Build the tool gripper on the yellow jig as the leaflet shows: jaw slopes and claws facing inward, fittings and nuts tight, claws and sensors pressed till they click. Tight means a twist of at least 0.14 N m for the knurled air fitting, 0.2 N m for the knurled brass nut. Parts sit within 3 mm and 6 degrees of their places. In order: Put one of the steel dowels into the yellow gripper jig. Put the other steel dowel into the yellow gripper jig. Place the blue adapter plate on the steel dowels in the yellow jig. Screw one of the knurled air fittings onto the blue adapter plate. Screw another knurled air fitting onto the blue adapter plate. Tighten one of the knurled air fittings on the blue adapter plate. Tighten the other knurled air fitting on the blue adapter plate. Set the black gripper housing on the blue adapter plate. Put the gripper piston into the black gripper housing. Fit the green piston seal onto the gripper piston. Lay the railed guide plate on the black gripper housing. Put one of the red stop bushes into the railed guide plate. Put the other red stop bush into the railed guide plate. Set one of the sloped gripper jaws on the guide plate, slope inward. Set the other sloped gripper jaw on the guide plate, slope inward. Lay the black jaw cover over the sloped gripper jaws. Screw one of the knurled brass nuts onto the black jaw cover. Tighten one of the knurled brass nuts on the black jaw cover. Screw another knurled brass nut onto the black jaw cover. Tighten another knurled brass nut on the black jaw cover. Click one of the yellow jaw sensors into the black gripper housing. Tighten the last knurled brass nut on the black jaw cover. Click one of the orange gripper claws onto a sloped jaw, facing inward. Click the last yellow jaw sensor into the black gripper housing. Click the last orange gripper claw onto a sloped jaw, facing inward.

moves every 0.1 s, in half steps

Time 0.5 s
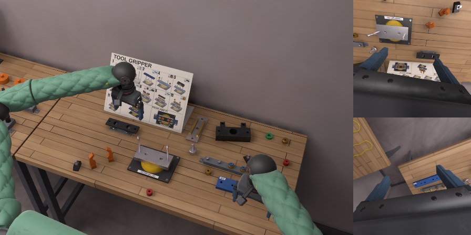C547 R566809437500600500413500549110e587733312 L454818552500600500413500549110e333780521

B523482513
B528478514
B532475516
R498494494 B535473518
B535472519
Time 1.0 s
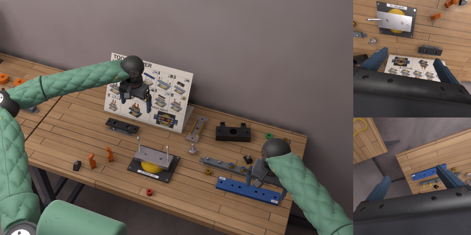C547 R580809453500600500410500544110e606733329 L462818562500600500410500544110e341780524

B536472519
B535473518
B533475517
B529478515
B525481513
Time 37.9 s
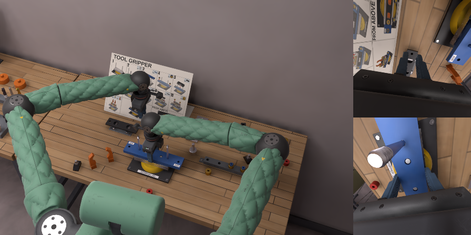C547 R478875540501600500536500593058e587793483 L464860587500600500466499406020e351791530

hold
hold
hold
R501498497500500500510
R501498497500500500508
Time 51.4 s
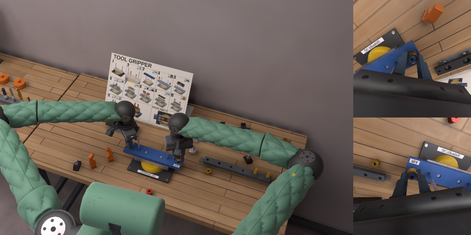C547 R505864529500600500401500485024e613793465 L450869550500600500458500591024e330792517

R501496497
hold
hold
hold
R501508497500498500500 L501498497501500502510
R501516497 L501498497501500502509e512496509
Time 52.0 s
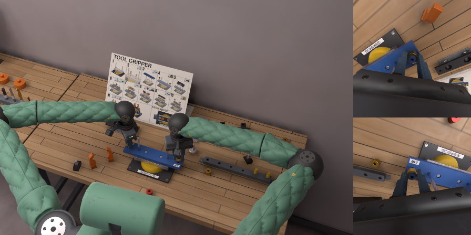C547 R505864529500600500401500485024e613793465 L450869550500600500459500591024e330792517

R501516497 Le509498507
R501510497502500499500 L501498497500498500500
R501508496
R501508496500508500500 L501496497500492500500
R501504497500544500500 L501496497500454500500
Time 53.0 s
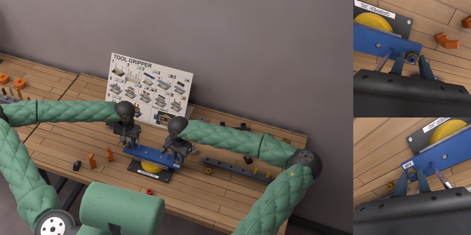C547 R505868529500600500425500566024e613794465 L450869550500600500402500521033e330791517

R501502497500610500500 L501496497500386500500
R501502497500606500500 L501496497500388500500e508496506
R501502497501608502500e495500504 L501498497500386500500
R501502497501610502500 L501496497500386500500
R503502497500608500500 L501496497500388500500
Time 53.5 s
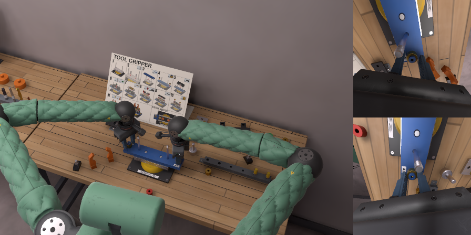C547 R505868529500600500514500599024e612791465 L450869550500600500433500426033e330790517

R503502497500606500500e494498506 L499496498500388500500e508498504
R501502497500606500500 L499496498501388502500
R501502497500608500500 L501494497501386502500
R501502497500606500500e492498507 L503496497500388500500e511498507
R501502497500608500500 L501496497502388499500
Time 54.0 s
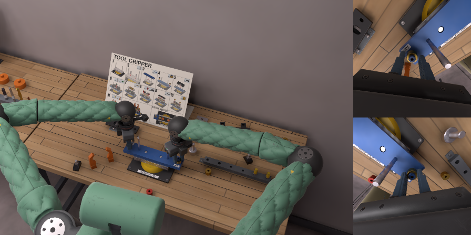C547 R505868529500600500589500545024e612789465 L450869550500600500529500404033e331789517

R501502497500608500500 L501496497502388499500e508498506
R501502497500606500500 L499498496500388500500
R501502496500608500500e492496507 L501496497500384500500e511498507
R501502496500608500500 L501498497500388500500
R501502496500610500500e491494505 L501496497500386500500e509496507
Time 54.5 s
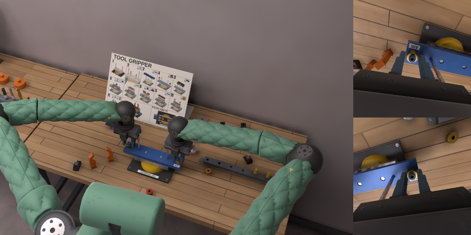C547 R505868529500600501588500452024e611786465 L450869550500600500597500476033e331788517

R501502496501608502500 L501496497500386500500
R501502496501606502500 L501496497500388500500e511496507
R501502497498608501500e490496508 L501496497500386500500
R501500497498606501500 L501496497500388500500
R499500498500602500500 L501498497500386500500
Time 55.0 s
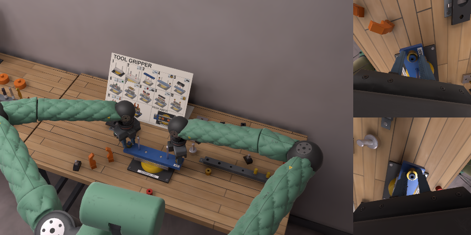C547 R505868529500600500509500400024e610782465 L450868550500600500570500572033e331787517

R501500497500564500500 L501498497500388500500e511498507
L501496497500394500500
L501496497500432500500
L501496497500474500500
hold
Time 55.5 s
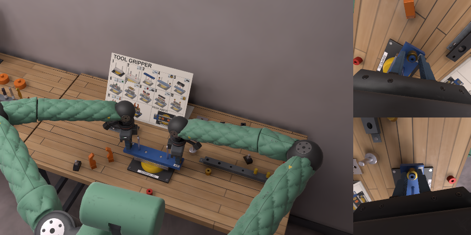C547 R505868529500600500481500402024e610781465 L450869550500600500506500600033e331787517

L501496497500500500467
hold
hold
hold
hold
hold
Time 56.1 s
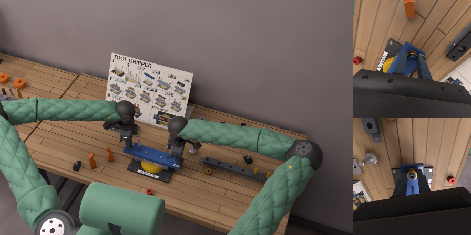C547 R505868529500600500481500402024e610781465 L450868550500600500506500600024e331787517

L501498497500508500500
L501498497500546500500e506502506
L501498497500588500500
L501498497501610502500e507506508
L501498497500614500500
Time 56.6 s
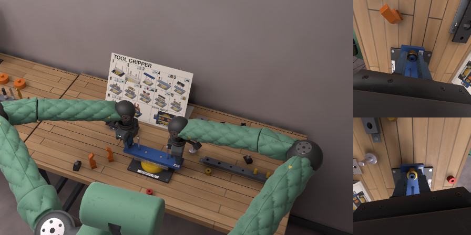C547 R505868529500600500481500402024e610781465 L450868550500600500556500583024e331787517

L501498497500612500500e506504506
L501498497502612499500
L501498497502614499500e508502506
L501498497500612500500
L501498497500614500500
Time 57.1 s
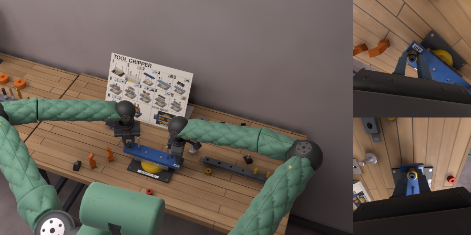C547 R505868529500600500481500402024e610781465 L450868550500600500600500495024e331788517

L501498497500614500500e509508507
L501498497500614500500
L501498496500614500500e504506505
L501498496500612500500
L501498497500614500500e506504506
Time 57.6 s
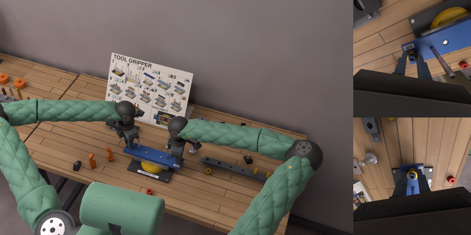C547 R505868529500600500481500402024e610781465 L450868550500600500547500412024e330789517

L501498497500614500500
L501498497500612500500e506506506
L501498497500614500500
L501498497500612500500e504504505
L501498497500612500500
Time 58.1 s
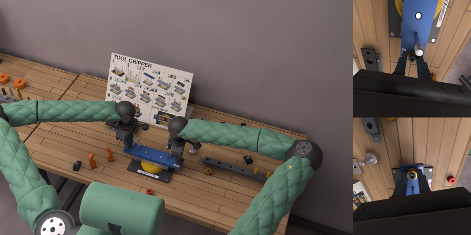C547 R505868529500600500481500402024e610781465 L450869550500600500447500415024e330790517

L501498497500612500500e504504505
L501498497500614500500
L501498497500612500500e506506506
L501498497500612500500
L501498497500614500500e506504506
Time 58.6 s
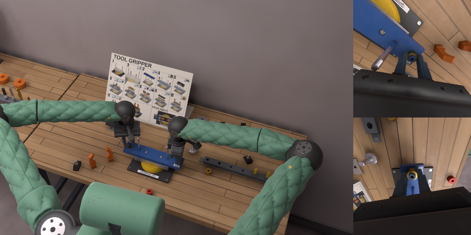C547 R505868529500600500481500402024e610781465 L450869550500600500400500501024e330791517

L501498497500614500500
L501498497500612500500
L501498497500614500500e506506506
L501498497500604500500
L501498497500568500500
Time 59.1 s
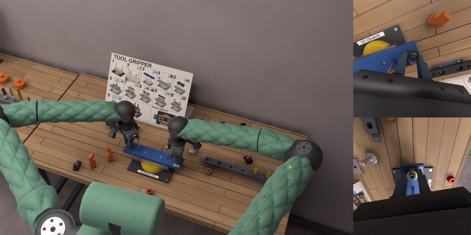C547 R505868529500600500481500402024e610781465 L450869550500600500449500586024e330792517

L501498497502526499500
hold
L501498497500500500500
hold
R501502497500500500510 L501498497500500500510
R501502497500500500509 L501498497500500500509
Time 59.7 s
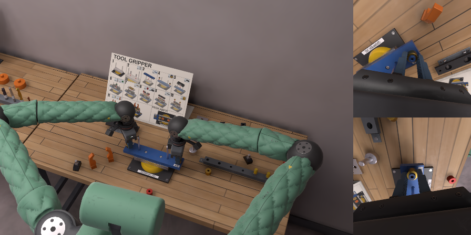C547 R505868529500600500481500402024e610781465 L450869550500600500459500591025e330792517

hold
L501496497
R501496496500492500500 L501494497500492500500
R501494496500454500500e496510506 L501494496500454500500e508496506
R501496497500412500500 L501496496500412500500
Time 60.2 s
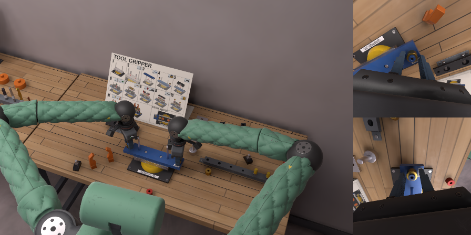C547 R505869529500600500494500400033e610782465 L450869550500600500447501585033e330792517

R501496497500390500500 L501496497500390500500e511498507
R501498497500386500500 L502498499500386500500
R499498498501386502500e500520506 L502498499500386500500e511498507
R499498498501386502500 L499498498500386500500
R501496497502388499500 L501496496500388500500e511498507
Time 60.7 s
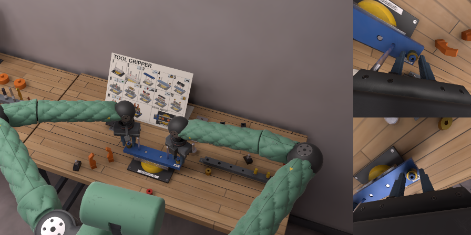C547 R505869529500600500582500443033e611785465 L450869550500600500400500499033e330791517

R501498497502388499500 L501498496500388500500
R501496497500386500500 L501496497500386500500e511498507
R501498497500388500500e499516504 L499496498500388500500
R501498497500386500500 L501496497500386500500
R499496496500386500500 L501496497500386500500
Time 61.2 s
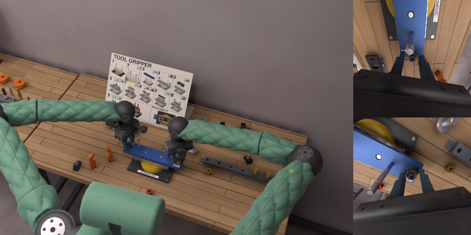C547 R505869529500600500591500542033e612789465 L450869550500600500450500413033e330790517

R499498498500390500500 L501498497500388500500e513500508
R501498497500390500500e498516505 L501496497500388500500
R503496497501388502500 L501496497500388500500
R501496497501384502500 L501498496500386500500
R501498497500386500500e496516506 L501498496500388500500e509500507
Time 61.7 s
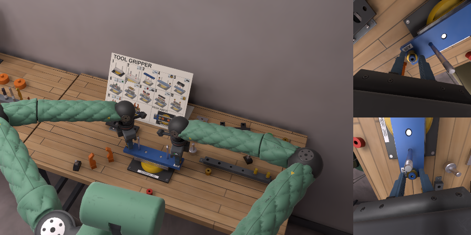C547 R505869529500600500512500599033e612792465 L450869550500600500548500412033e330789517

R499498498502386499500 L501496497500386500500
R501496497502386499500 L499496498501386502500e509498507
R501498497500386500500 L499498498501386502500
R501496497500388500500e496514506 L501496497500388500500e508496506
R501498497500388500500 L501498497500388500500
